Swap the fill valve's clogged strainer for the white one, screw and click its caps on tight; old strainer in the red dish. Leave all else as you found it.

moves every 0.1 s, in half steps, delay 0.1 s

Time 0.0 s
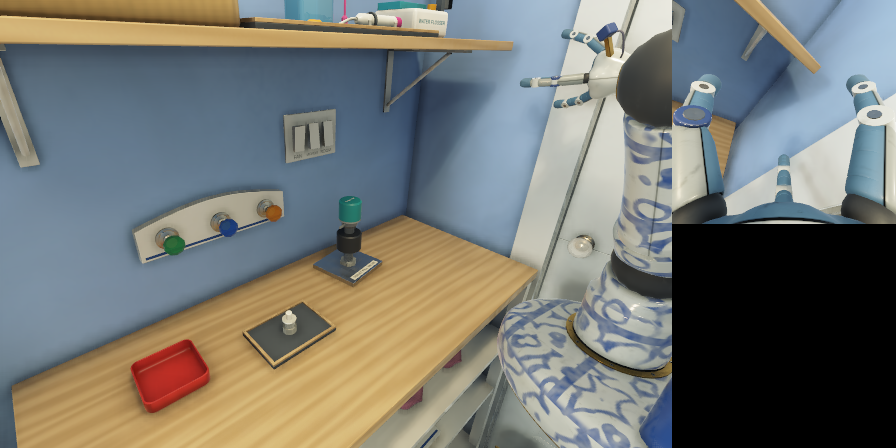C526 R614511455450507586584482551142t500418647i571541647m429541647e587504346

hold
R500506500
R500520500e500518500
R500534500e500536500
R500540500e500544500
R500536500e500542500
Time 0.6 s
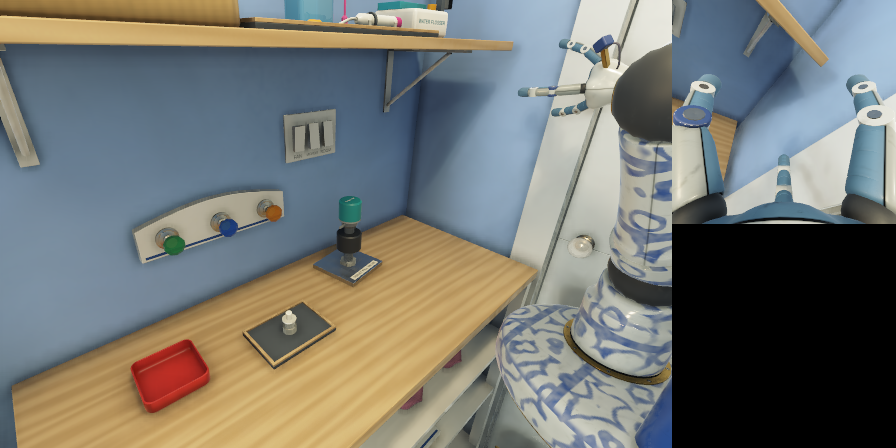C526 R614517455450508586584482551142t500418647i571541647m429541647e587508346

R500524500e500530500
hold
hold
hold
hold
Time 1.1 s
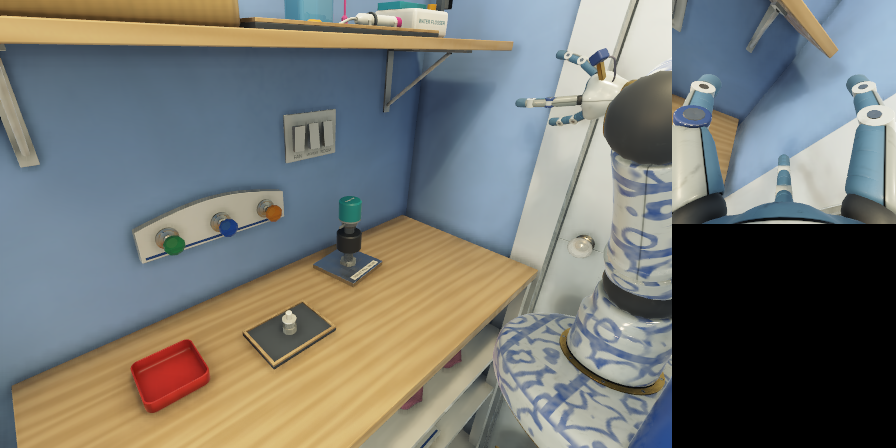C526 R614521455450507586584482551142t500418647i571541647m429541647e587514346

hold
R499500502
R498500506496498500500
R494500510491494501500e525488497
R490502515488490502500e542480493
R485502522484488502500e553474496
R479504530480486501500e564470502
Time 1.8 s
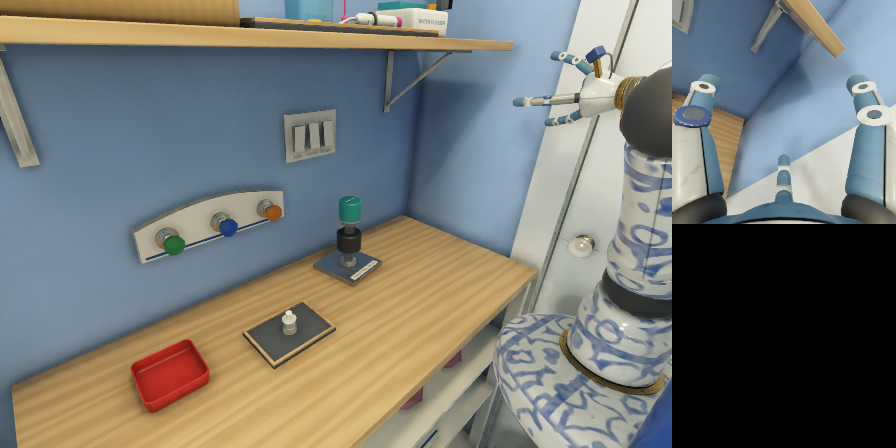C526 R613521457446512583582486555142t500418647i571541647m429541647e592512346

R474506537477484497500e574468510
R466516536477482493500e576470515
R452540522479478483500e568478512
R439560506481472471500e563484510
R434568499485470466500e559486513
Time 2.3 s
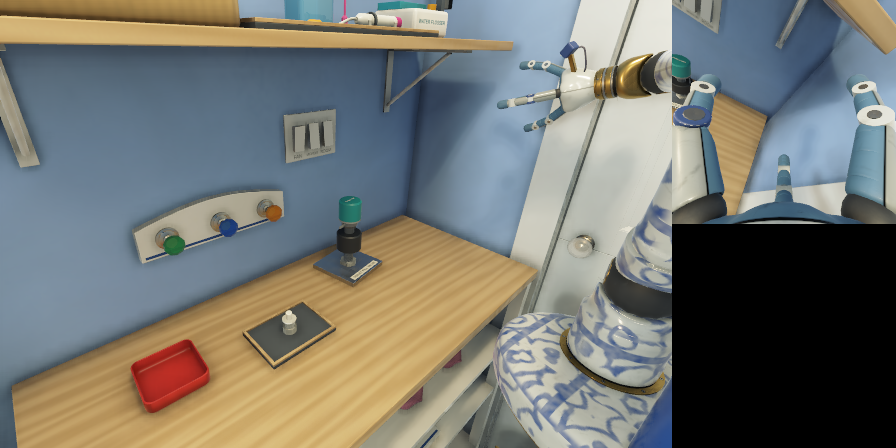C526 R603527465435532569571494570142t500418647i571541647m429541647e611504348

R431572496489468463500e558486523
R429574495493464458500e552486532
R427572494496462455500e546488542
R422568495501460455500e536492549
R419564493509458456500e524494553
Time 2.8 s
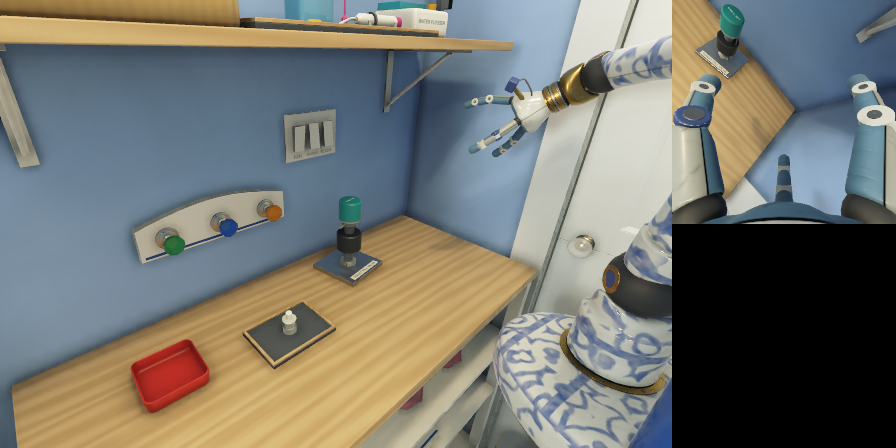C526 R584547463434562543539480590142t500418647i571541647m429541647e626500356

R415558492515456457500e513494553
R412552489518456460500e503496553
R410546488521456463500e493498549
R407538484526456467500e484500545
R404532481526458472500e476502538
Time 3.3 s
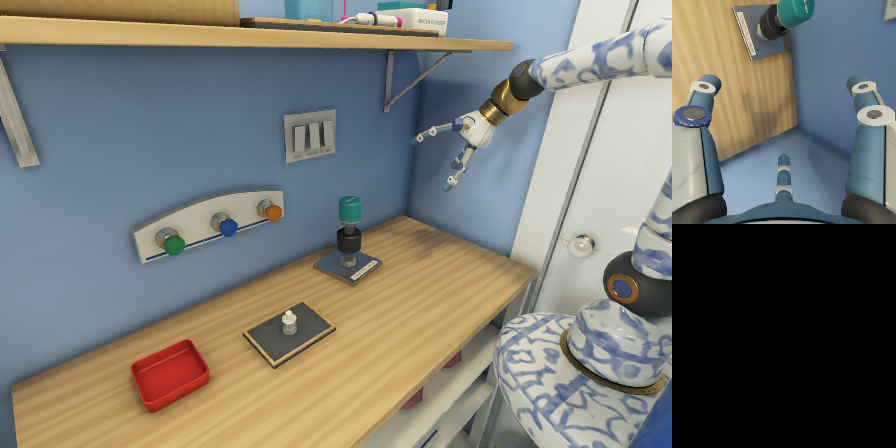C526 R561563460448581529488460591142t500418647i571541647m429541647e629499370

R405526475527458476500
R410522473527460481500
R417518471526464484500
R424512470522470489500
R436508470518474492500e474504505
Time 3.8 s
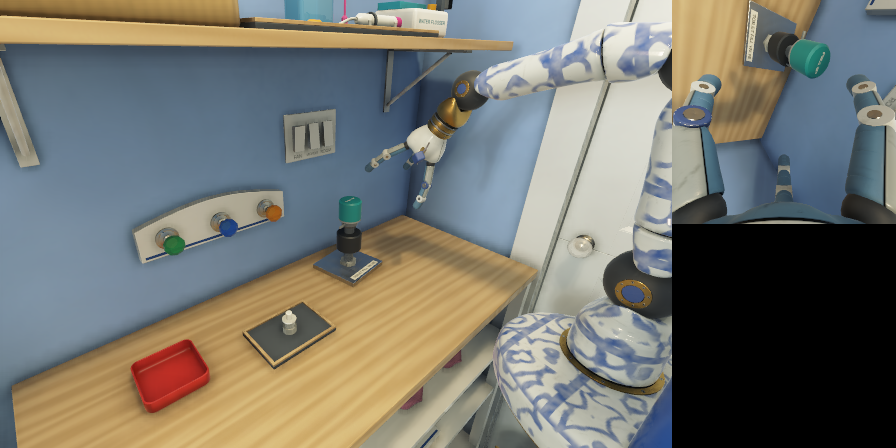C526 R536570453455584532447447566142t500418647i571541647m429541647e621500379

R452508474516478493500
R463504479510484496500
R480502490505492498500
R491500494
hold
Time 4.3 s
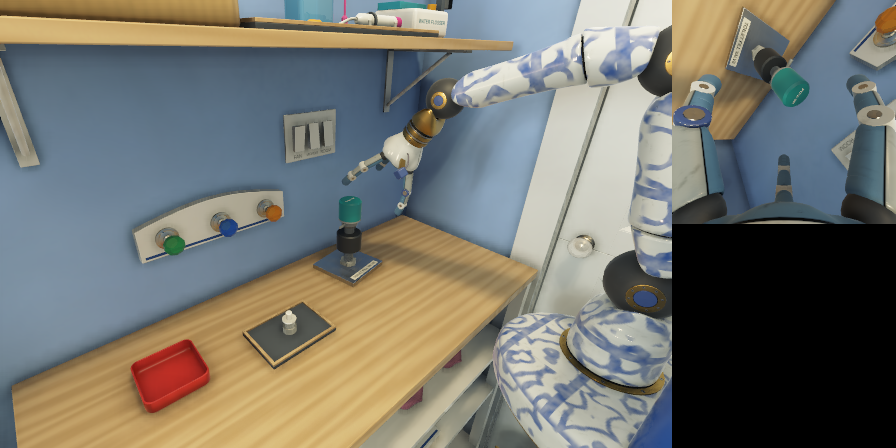C526 R524572447454582534434443548142t500418647i571541647m429541647e616501380

hold
hold
R481500514497500497500t500505500i496498500m504498500
R460502529493500491500t500510500i491495500m509495500
R446508539490500487500t500512500i490494500m510494500
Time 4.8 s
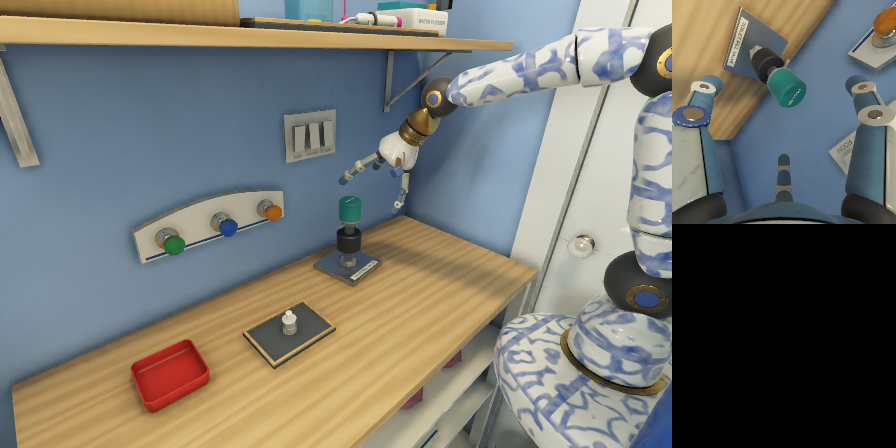C526 R521571449456584532432445549142t500421647i568539647m432539647e614501382

R447512537490500487500t500510500i491495500m509495500
R462518526491500490500t500507500i491495500m509495500
R479520515494498493500t500505500i491495500m509495500
R491512507t500505500i491495500m509495500
R497504501501500498500t500506500i491495500m509495500
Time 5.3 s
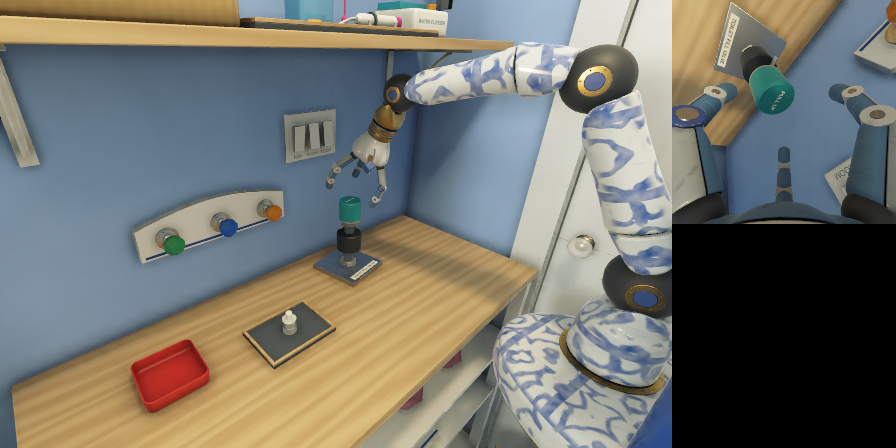C526 R511576456464590525427456553109t500435647i553531647m447531647e599508393

Rt500507500i491495500m509495500
Rt500508500i497498500m503498500
Rt500508500i497498500m503498500
Rt500498500
Rt500509499i481489497m519489497
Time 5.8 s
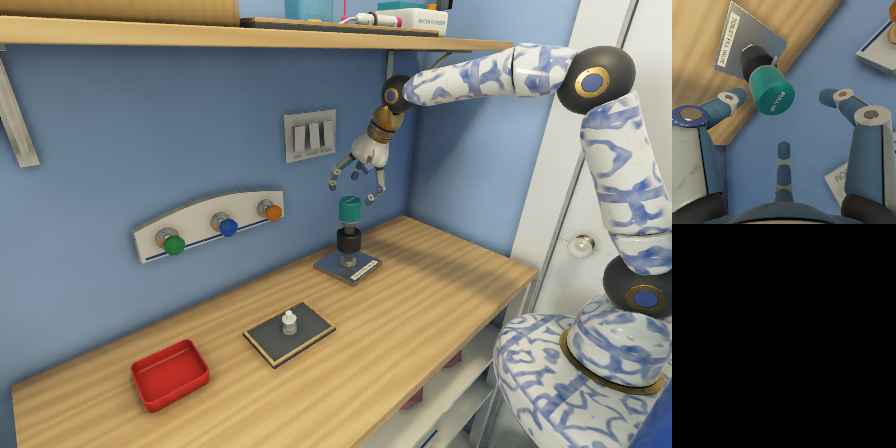C526 R511576456465590526427457552089t500446647i545526647m455526647e598509394

Rt500498500i500500499m500500499
R502508501t500504500i499499500m501499500
R502526501t500505500
R500536500t500504499
R500538500t500505500
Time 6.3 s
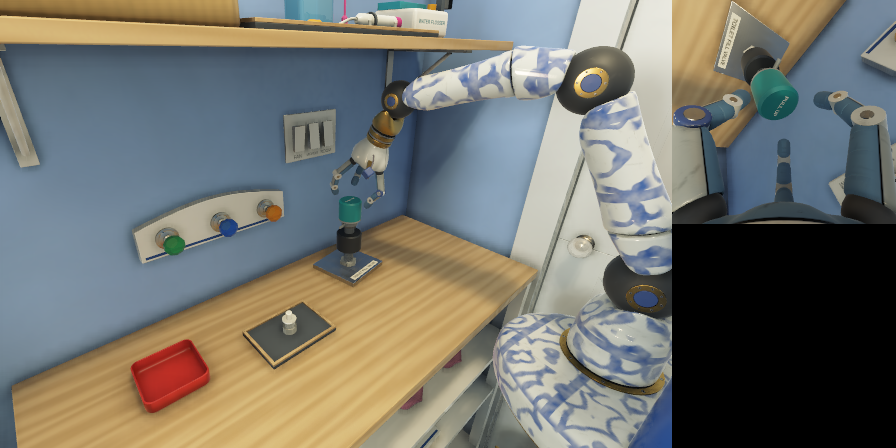C526 R511580456465590526427456552078t500451647i540523647m460523647e598509394

R500536500t500505499i492496499m508496499
R500534500t500502500i500501500m500501500
R500528500499500502500t500504500i496498500m504498500
R500514500t500508500i494496500m506496500
Rt500512500i490494500m510494500
